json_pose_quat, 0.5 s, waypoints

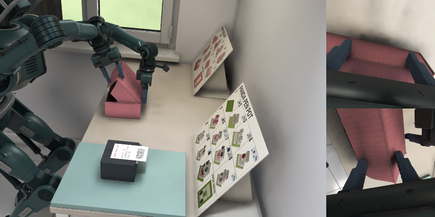R 460 -21 946, 38 0 -92, 92 -1 38, 52. L 589 24 848, -3 0 -100, -1 -100 0, 100. Base. Camera 603 -1251 1534, 5 86 -51, 100 -1 8
{"right": {"position": [0.460, -0.021, 0.946], "rotation": [0.136, 0.698, 0.689, 0.139], "gripper": 0.052}, "left": {"position": [0.589, 0.024, 0.848], "rotation": [0.001, -1.000, 0.005, 0.017], "gripper": 0.100}, "base": [0.000, 0.000, 0.000]}

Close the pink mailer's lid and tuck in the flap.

{"right": {"position": [0.464, -0.021, 0.918], "rotation": [0.151, 0.694, 0.687, 0.154], "gripper": 0.040}, "left": {"position": [0.588, 0.023, 0.848], "rotation": [0.001, -1.000, 0.007, 0.017]}}
